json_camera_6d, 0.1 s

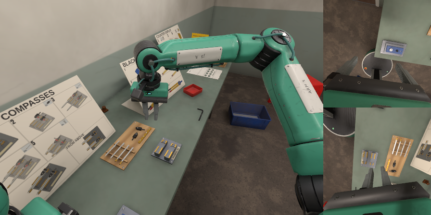R -36 29 571, 1 80 61, -100 -5 8, 21. L -167 245 241, 0 79 61, 46 -54 70, 110. Base. Camera 579, 0 -79 -61
{"right": {"position": [-0.036, 0.029, 0.571], "rotation": [-0.095, 0.603, -0.792, -0.995, -0.052, 0.081], "gripper": 0.021}, "left": {"position": [-0.167, 0.245, 0.241], "rotation": [-0.889, -0.280, 0.363, 0.458, -0.542, 0.704], "gripper": 0.110}, "base": [0.000, 0.000, 0.000]}

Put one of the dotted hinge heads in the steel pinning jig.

{"right": {"position": [-0.053, 0.033, 0.615], "rotation": [-0.430, 0.549, -0.717, -0.903, -0.261, 0.342], "gripper": 0.021}, "left": {"position": [-0.168, 0.245, 0.241], "rotation": [-0.889, -0.280, 0.362, 0.458, -0.543, 0.704], "gripper": 0.110}, "base": [0.000, 0.000, 0.000]}
